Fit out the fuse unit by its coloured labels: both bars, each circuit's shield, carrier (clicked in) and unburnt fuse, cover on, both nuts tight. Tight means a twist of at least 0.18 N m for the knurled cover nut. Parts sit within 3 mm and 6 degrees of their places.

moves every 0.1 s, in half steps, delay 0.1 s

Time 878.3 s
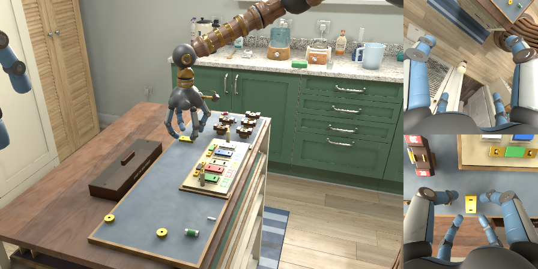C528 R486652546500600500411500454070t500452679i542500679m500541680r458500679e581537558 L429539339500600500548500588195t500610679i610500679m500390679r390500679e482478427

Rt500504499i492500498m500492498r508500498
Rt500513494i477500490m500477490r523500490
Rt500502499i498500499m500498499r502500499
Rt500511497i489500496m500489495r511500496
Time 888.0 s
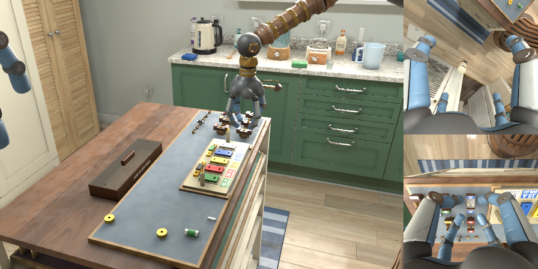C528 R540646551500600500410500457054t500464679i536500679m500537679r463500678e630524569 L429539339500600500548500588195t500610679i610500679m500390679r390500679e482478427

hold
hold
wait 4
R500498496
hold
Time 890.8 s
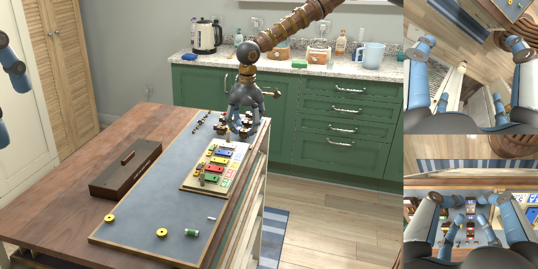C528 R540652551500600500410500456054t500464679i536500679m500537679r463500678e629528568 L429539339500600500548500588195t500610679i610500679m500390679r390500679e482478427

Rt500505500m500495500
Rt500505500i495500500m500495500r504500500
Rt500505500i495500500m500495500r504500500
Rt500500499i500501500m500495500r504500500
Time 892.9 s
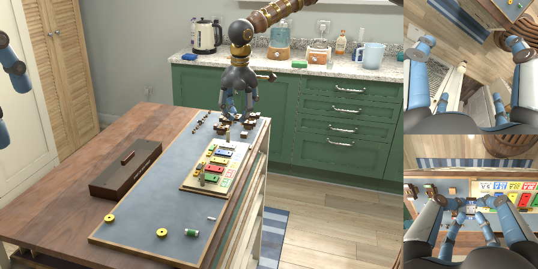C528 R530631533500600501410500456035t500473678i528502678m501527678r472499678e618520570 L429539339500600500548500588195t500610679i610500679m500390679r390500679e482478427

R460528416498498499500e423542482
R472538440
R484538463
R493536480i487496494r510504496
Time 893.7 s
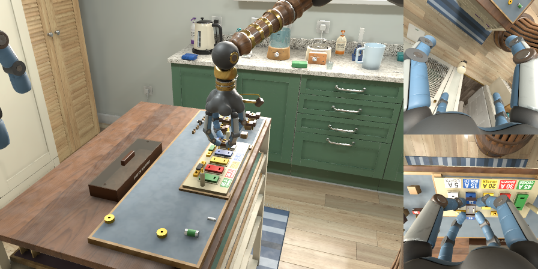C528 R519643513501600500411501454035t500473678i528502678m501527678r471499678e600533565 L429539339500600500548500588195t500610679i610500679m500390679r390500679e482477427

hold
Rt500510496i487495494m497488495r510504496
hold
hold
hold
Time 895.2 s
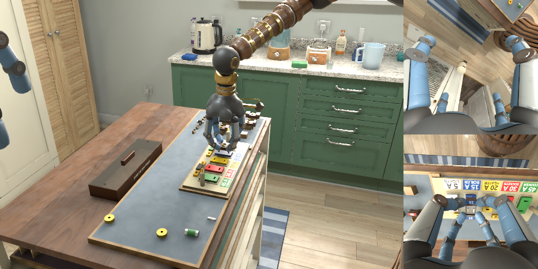C528 R519647513500600500412500453035t500473679i529502678m501528678r471500678e600535564 L429539339500600500548500588195t500610679i610500679m500390679r390500679e482478427

hold
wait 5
R503506499t499516491i477495488m496478488r519505491
R503512499t499525485i465495479m496466479r531505482
R501516498t499527483i462495476m496463476r534505479
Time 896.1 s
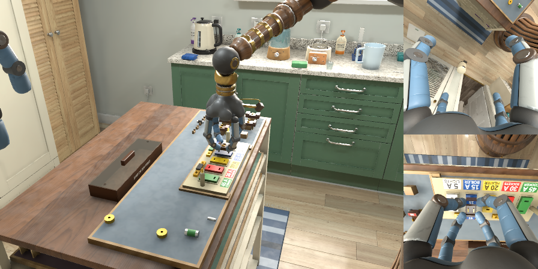C528 R519648513500600500412500453033t500474678i528502678m501527678r472500678e600535564 L429539339500600500548500588195t500610679i610500679m500390679r390500679e482478427

R501520498t499526484
R500520500i466488477m492467478r529508481
R503522499i467486477r525512483
R503528499t500522487i467492478m496468479r527505482
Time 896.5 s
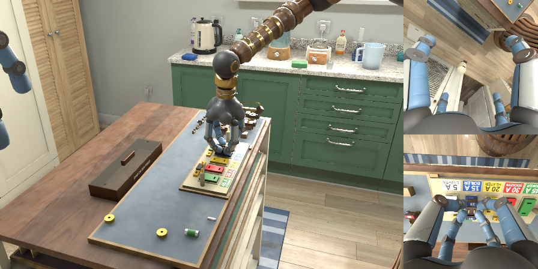C528 R519650513500600501412500453026t500478676i524508677m504523676r480495675e600536564 L429539339500600500548500588195t500610679i610500679m500390679r390500679e482478427

R503528499e490512494
R500524500
R504518498
R504512498
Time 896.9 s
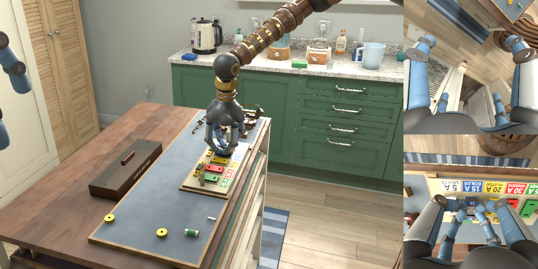C528 R519652513499600500412500452024t500477676i520510674m507520674r483491672e599537563 L429539339500600500548500588195t500610679i610500679m500390679r390500679e482478427

R504506498
R504500498
R504496498
R504496498
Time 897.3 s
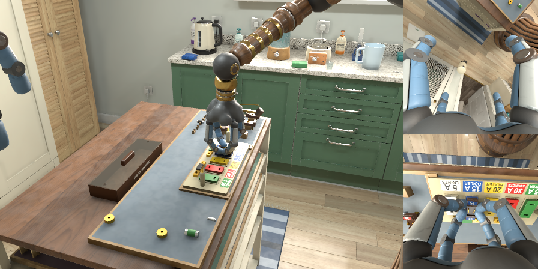C528 R519651513500600500412500452024t500477676i520510674m507520674r483491673e599537564 L429539339500600500548500588195t500610679i610500679m500390679r390500679e482478427

hold
hold
R502496497i472489482r522509484
hold
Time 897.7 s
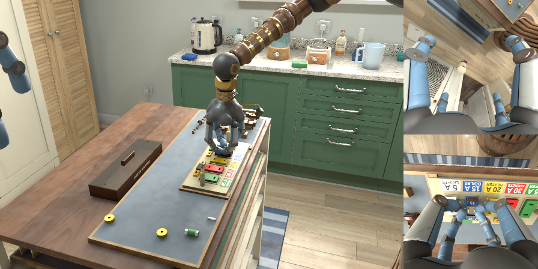C528 R519651513500600500412500453024t500477676i519510674m507520674r483491673e599537564 L429539339500600500548500588195t500610679i610500679m500390679r390500679e482478427

hold
Rt500512494i485496492m496484491r512504493
Rt500500499i500500499m500499500r501500500
Rt500499500i501500500m500501500r499500500
Rt500499500i502499500m500502500r498500500
Rt500499499i502499499m500502499r497500500
Rt500498499i502499499m500503500r496500500
Rt500493500i509496502m497509502r490504503
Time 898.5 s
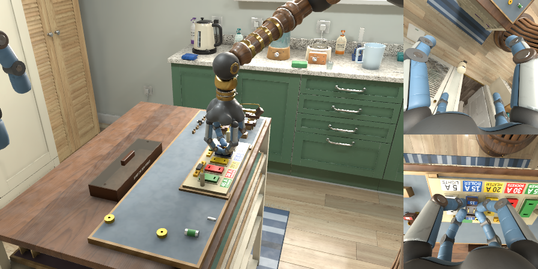C528 R519651513500600500412500453029t500474677i522511674m507523674r481491673e599537564 L429539339500600500548500588195t500610679i610500679m500390679r390500679e482478427

Rt500491502i512492504m495511504r488506505
Rt500493502i514491505m495509504r489507505
Rt500497502i507493503m496505503r492505504
Ri502496501m498502501r495503502
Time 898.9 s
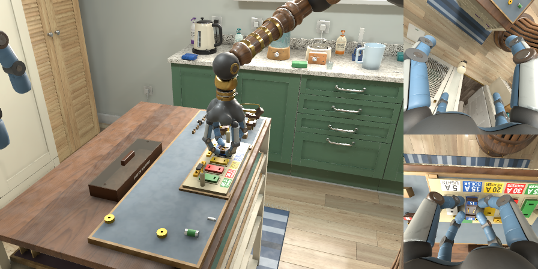C528 R519651513500600500412500453047t500466678i533504677m503532678r471496677e599537564 L429539339500600500548500588195t500610679i610500679m500390679r390500679e482478427

Rr497502501
Ri499499500m499501500
Ri499499500
hold
R503492499t500498500i501499500m500502500r497500500
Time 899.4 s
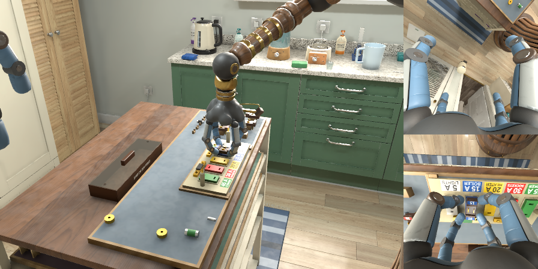C528 R519651513500600500412500453050t500465679i536501679m500535679r466500679e599537564 L429539339500600500548500588195t500610679i610500679m500390679r390500679e482478427

R503480499
R502458501
R501434503i500499500
R501434531500502500500e512454516
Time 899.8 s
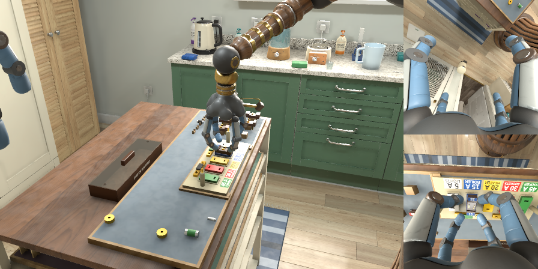C528 R519645513500600501412500453053t500463679i536500679m500536679r463500679e600534564 L429539339500600500548500588195t500610679i610500679m500390679r390500679e482478427

R500456573e527454518
R500480606498502499500e536468514
R502492618498504499500e538478510
R503500617500504500500e530482508
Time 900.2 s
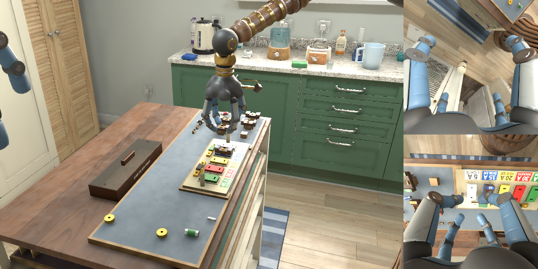C528 R519636534500600500411500455054t500463679i537500679m500536679r463500679e609524569 L429539339500600500548500588195t500610679i610500679m500390679r390500679e482477427

R502504609
R502510591502502501500
R500520569
R500528544502502501500
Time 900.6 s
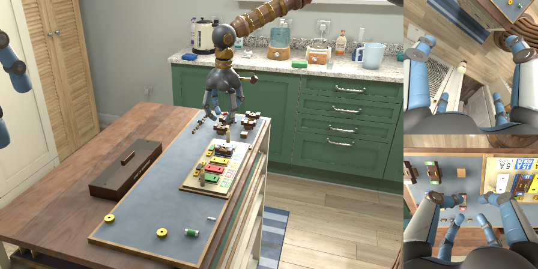C528 R519639555500600499410500456054t500463679i537500679m500536679r463500679e613524569 L429539339500600500548500588195t500610679i610500679m500390679r390500679e482478427

R501530523
R501524510
R501516503e486508497
R501510498
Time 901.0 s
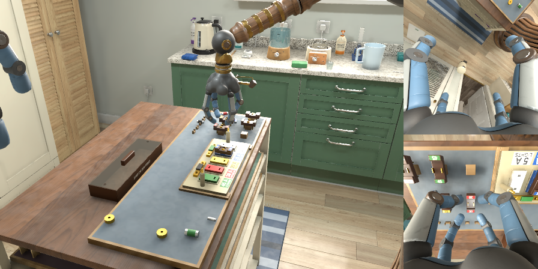C528 R519645559500600500410500457054t500463679i537500679m500536679r463500679e613527568 L429539339500600500548500588195t500610679i610500679m500390679r390500679e482477427

R502504497
R502502497500502500500
hold
hold
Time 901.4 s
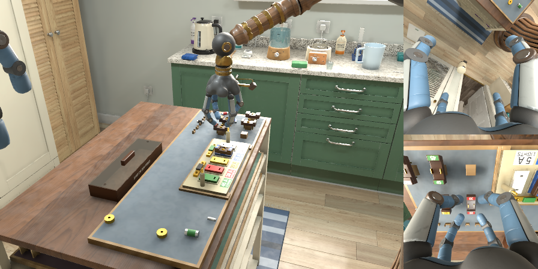C528 R520646559500600500410500457054t500463679i537500679m500536679r463500679e612527568 L429539339500600500548500588195t500610679i610500679m500390679r390500679e482477427

hold
hold
hold
R500496496
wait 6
R499502497500498500500
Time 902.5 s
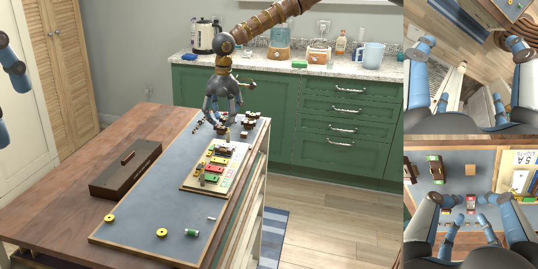C528 R519646558500600500410500457054t500463679i537500679m500536679r463500679e612527568 L429539339500600500548500588195t500610679i610500679m500390679r390500679e482477427

R498508496
R498516496
R499522497
R501520498
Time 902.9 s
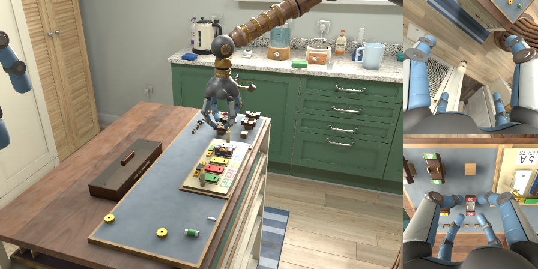C528 R519650558500600500410500456054t500463679i537500679m500536679r463500679e611530567 L429539339500600500548500588195t500610679i610500679m500390679r390500679e482477427

R501514498
R502506497
hold
hold
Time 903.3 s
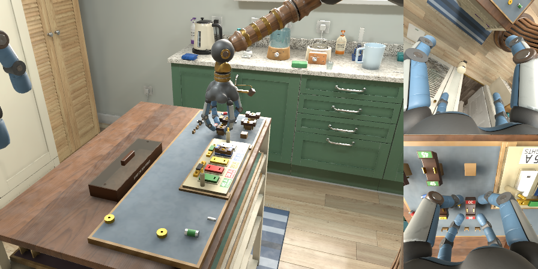C528 R519652558500600500410500457054t500463679i537500679m500536679r463500679e611531567 L429539339500600500548500588195t500610679i610500679m500390679r390500679e482477427

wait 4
Rt500506500i495500500m500495500r505500500
hold
Rt500506500i495500500m500495500
Rt500506500i494500500m500495500r505500500
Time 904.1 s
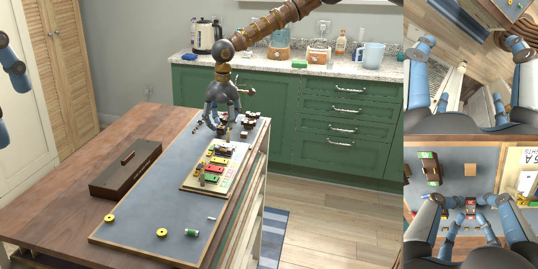C528 R519652558500600500410500457045t500468679i533500679m500533679r467500679e611531567 L429539339500600500548500588195t500610679i610500679m500390679r390500679e482477427

Rt500506500i494500500m500495500r505500500
Rt500501500i499500500m500495500r505500500
R499498497t500503498i496500498m500497499r502500499
Rt500507496i491499495m500492496r507500496
Rt500511495i486499493m499488494r511501494
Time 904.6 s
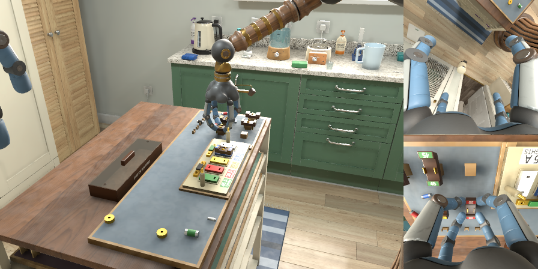C528 R519652558500600500410500457040t500471680i531500680m500530680r470499680e611531567 L429539339500600500548500588195t500610679i610500679m500390679r390500679e482477427

Rt500511495i485499493m499487493r513501494
Ri486498494
hold
Ri487495494m498490496r512502495
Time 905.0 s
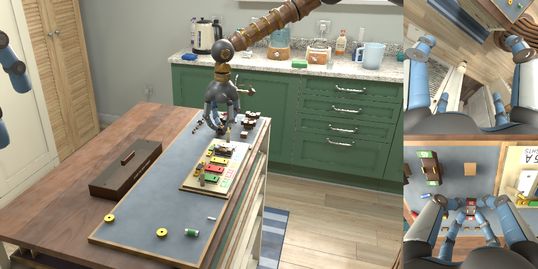C528 R519652558500600500410500457033t500474678i528503678m501527677r472499678e611531567 L429539339500600500548500588195t500610679i610500679m500390679r390500679e482477427

Rm497493497
hold
R501492498i487493494m496493497
R502482497
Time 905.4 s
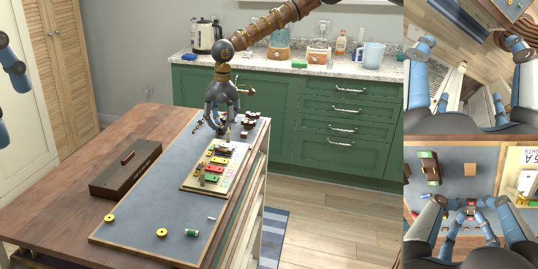C528 R519652558500600500410500457031t500474678i528503678m502525677r472499678e611531567 L429539339500600500548500588195t500610679i610500679m500390679r390500679e482477427

R502462497
R502440497i487492494r512503494e497464510
R499434474500498500500
R494442434i487491494m495494497
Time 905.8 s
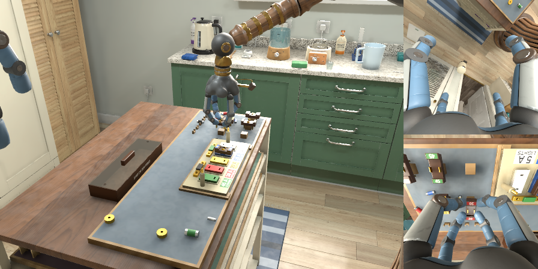C528 R519644558500600500410500457031t500474678i528502678m502525677r472499678e612526568 L429539339500600500548500588195t500610679i610500679m500390679r390500679e482478427

R489462402501498498500
R487482385501498498500e457504494
R488496378500498500500e449514489
R488500378498498499500i487491494m494495498e445518487
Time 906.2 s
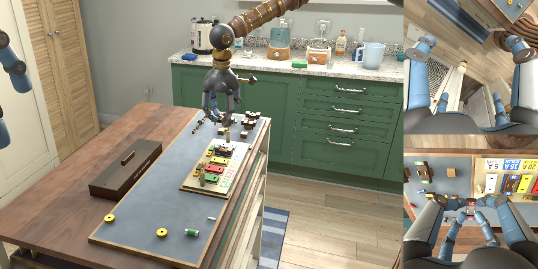C528 R517636540500600501411500455031t500474678i528502678m502525677r472499678e608523569 L429539339500600500548500588195t500610679i610500679m500390679r390500679e482478427

R488498378498498499500e440522484
R490498379500496500500e436526480
R492498380e436532475
R490500384e433532471
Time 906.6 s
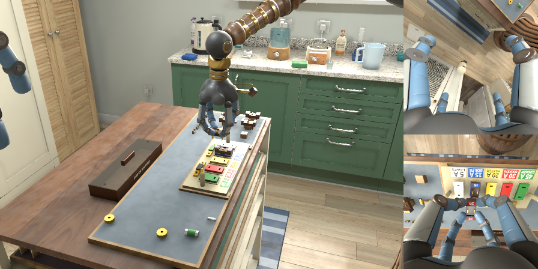C528 R514636511500600501412500453032t500474678i529502678m502525677r472499678e593529564 L429539339500600500548500588195t500610679i610500679m500390679r390500679e482478427

R490506400498498499500e438530472
R493514420m493495498r513503494e449530473
R497522445e464528478
R498526467499498502500
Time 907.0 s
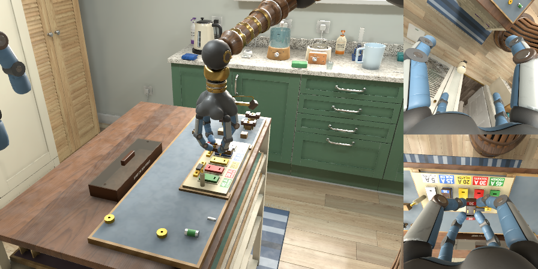C528 R512638493501600500412501452032t500474678i529502678m502525677r472499678e583534560 L429539339500600500548500588195t500610679i610500679m500390679r390500679e482478427

R500524484
R502518492
R502512497t501508496m492495498
R503506499
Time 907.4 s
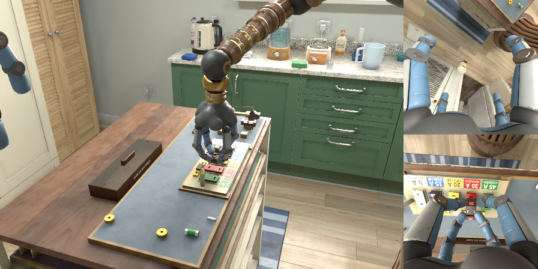C528 R511643488500600500412500452032t500474678i529502678m502525677r472499678e581538557 L429539339500600500548500588195t500610679i610500679m500390679r390500679e482478427

hold
hold
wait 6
R503500499
hold
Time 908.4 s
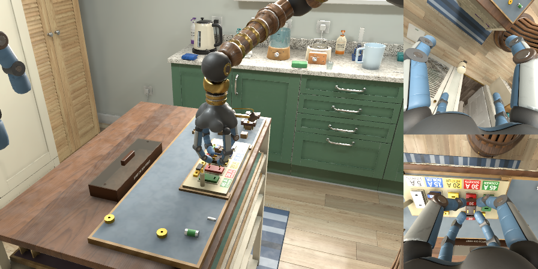C528 R511644488500600500413500452032t500474678i529502678m502525677r472499678e581539557 L429539339500600500548500588195t500610679i610500679m500390679r390500679e482478427

hold
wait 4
R501500498500502500500
R501504498500504500500
R501508498
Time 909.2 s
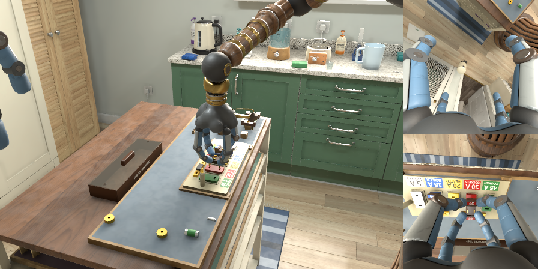C528 R511644488500600500412500452032t500474678i529502678m502525677r472499678e581539557 L429539339500600500548500588195t500610679i610500679m500390679r390500679e482478427

R501510498t501508496m492494497r513504494
R501508498
R503506499
hold
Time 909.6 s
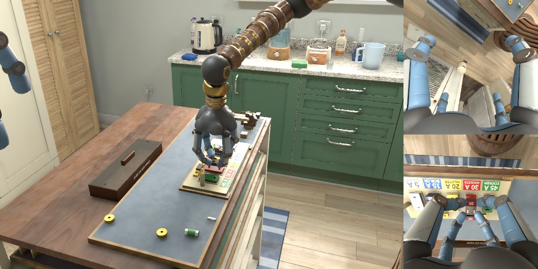C528 R511647488500600500412500453032t500474678i528502678m502525677r472499678e581540557 L429539339500600500548500588195t500610679i610500679m500390679r390500679e482478427

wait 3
Rt501509496
Rt501509496
Rt501508496
Rt501508496
Rt501509496
R501500498t501511495i482490492m491491496r517504492
R501506498t501520489i471490483m491479488r528504483
R501512498t501526484i462491475m492470481r537504476
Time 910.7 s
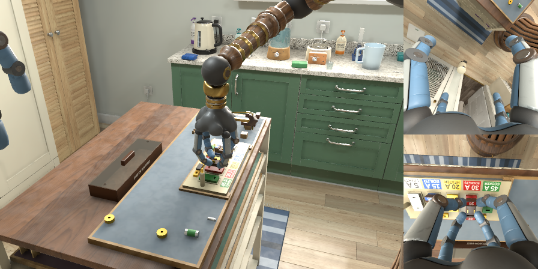C528 R511647488500600500412500453031t500474678i528502678m502525677r472499678e581541557 L429539339500600500548500588195t500610679i610500679m500390679r390500679e482478427

R503516499t501526484i462490474
R503520499t502525485i463488475m492469480r530508480
R503520499t502524486i464485476r526513482
R502524501t502523486i464484476m492468480r522517485
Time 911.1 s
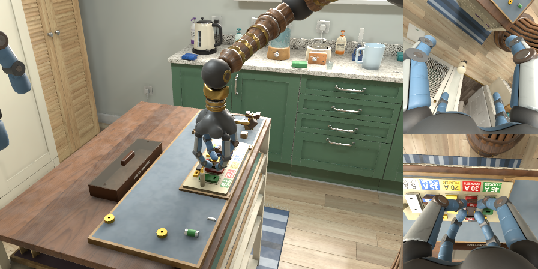C528 R511649488500600500412500453028t500477677i526505677m502524677r482491673e581542556 L429539339500600500548500588195t500610679i610500679m500390679r390500679e482478427

R502528501501502498500i465495477m498467478r523510484
R502530501e492512491
Re492508493
Ri471490482m495470481r520511487
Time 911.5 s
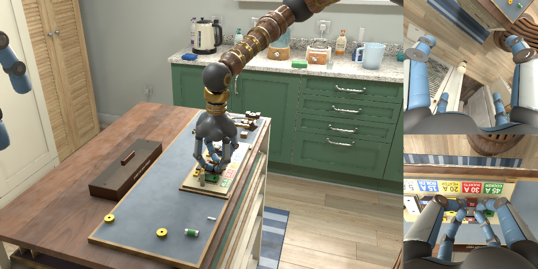C528 R511652488499600500412500453026t500477677i519511673m505522674r486488670e581543555 L429539338500600500548500588195t500610679i610500679m500390679r390500679e482478427

R503512499
R503506499
R503500499
R503496499
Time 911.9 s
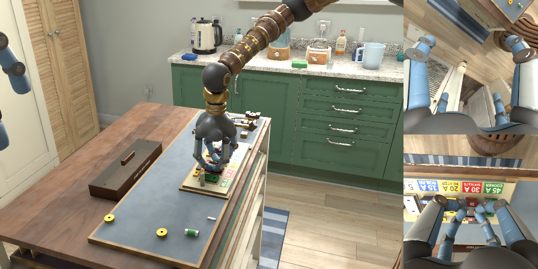C528 R511651488500600500412500453026t500477677i518511674m505522675r486488671e581543555 L429539339500600500548500588195t500610679i610500679m500390679r390500679e482478427

R503496499
hold
Ri473489481r521511485
hold
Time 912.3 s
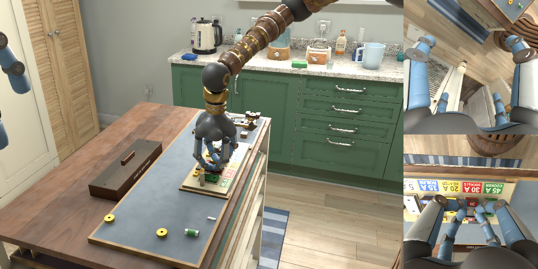C528 R511651488500600500412500453026t500477677i518511674m505522675r486489671e581543556 L429539339500600500548500588195t500610679i610500679m500390679r390500679e482478427

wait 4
Rt500512494i486496492m498483491r511504493
Rt500499500i499500500m500499500r501500500
Ri501500500m500501500r499500500
Rt500499499i502499500m500502500r498500500
Rt500499499i503499500m500502500r497500500
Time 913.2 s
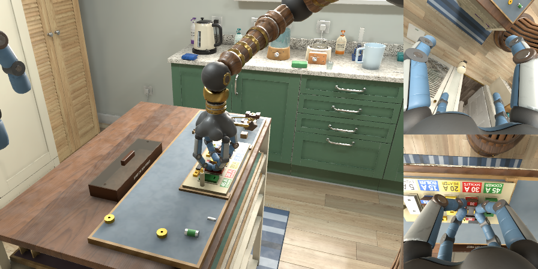C528 R511651488500600500412500453031t500474677i519512674m505524675r485488671e581543556 L429539339500600500548500588195t500610679i610500679m500390679r390500679e482477427

Rt500498499i503499500m500503500r496500500
Rt500494501i512496503m498509502r489504504
Rt500492501i515492504m496512503r486508505
Rt500494502i517490505m496509503r486509506
Ri507492502m497503502r490507504
